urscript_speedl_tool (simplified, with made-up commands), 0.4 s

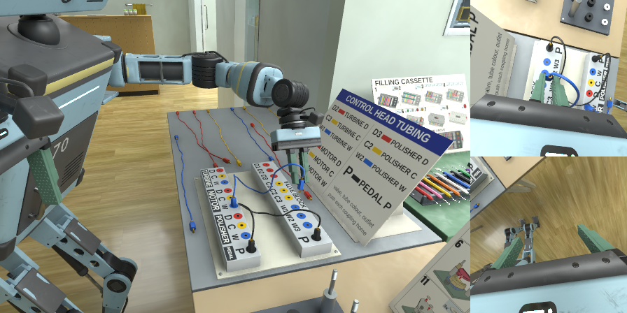R -228 213 242, 0 100 0, -8 0 -100, 110. L 160 388 621, 11 86 -50, -97 -1 -23, 14. Base. Camera 525, 0 47 88, 100 -1 0

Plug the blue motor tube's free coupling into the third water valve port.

right: speedl(in_tool([0.000, 0.000, 0.000, 0.00, 0.00, 0.00]), a=5)
right: rq_move(0)
left: speedl(in_tool([0.027, -0.009, 0.155, 0.00, 0.14, 0.00]), a=5)
left: rq_move(255)
set_base([0.000, 0.000, 0.000])
